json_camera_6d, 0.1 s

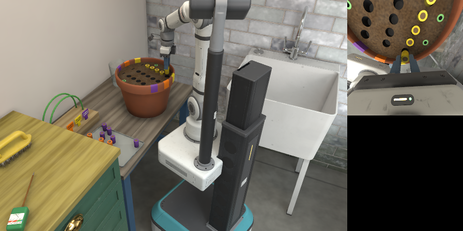R -36 -265 1612, -2 79 61, 23 -59 77, 22. Base. Camera 1046, 1 -79 -61
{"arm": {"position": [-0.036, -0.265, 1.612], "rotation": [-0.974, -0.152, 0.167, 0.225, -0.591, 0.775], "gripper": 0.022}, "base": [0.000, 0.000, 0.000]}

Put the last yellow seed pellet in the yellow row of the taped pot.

{"arm": {"position": [-0.036, -0.259, 1.616], "rotation": [-0.975, -0.150, 0.166, 0.223, -0.593, 0.774], "gripper": 0.013}, "base": [0.000, 0.000, 0.000]}
